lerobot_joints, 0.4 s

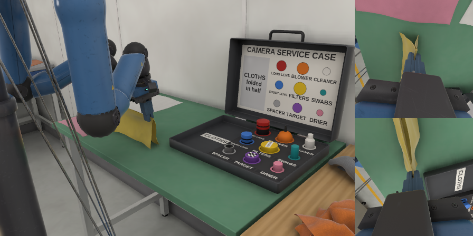R joints -37 -8 122 -4 -108 -53, 342 -42 110, 12 0 -99, 99 -4 12, 3. L joints -13 -15 128 -1 -107 101, 349 157 108, 11 -1 -99, 99 -4 11, 3. Torso joints 736. Base. Camera -256 -894 498, 61 71 -36, 74 -67 -6
{"right_j1.pos": -36.5, "right_j2.pos": -8.0, "right_j3.pos": 122.2, "right_j4.pos": -4.4, "right_j5.pos": -108.5, "right_j6.pos": -52.9, "right_grip.pos": 3, "left_j1.pos": -13.3, "left_j2.pos": -14.7, "left_j3.pos": 127.8, "left_j4.pos": -1.2, "left_j5.pos": -106.8, "left_j6.pos": 100.5, "left_grip.pos": 3, "t1.pos": 735.7, "forward.pos": 0.0, "left.pos": 0.0, "turn_left.pos": 0.0}

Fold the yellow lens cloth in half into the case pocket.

{"right_j1.pos": -38.1, "right_j2.pos": -8.2, "right_j3.pos": 127.3, "right_j4.pos": -8.0, "right_j5.pos": -109.5, "right_j6.pos": -53.0, "right_grip.pos": 2, "left_j1.pos": -14.0, "left_j2.pos": -15.3, "left_j3.pos": 133.3, "left_j4.pos": -2.1, "left_j5.pos": -106.9, "left_j6.pos": 100.9, "left_grip.pos": 0, "t1.pos": 735.7, "forward.pos": 0.0, "left.pos": 0.0, "turn_left.pos": 0.0}
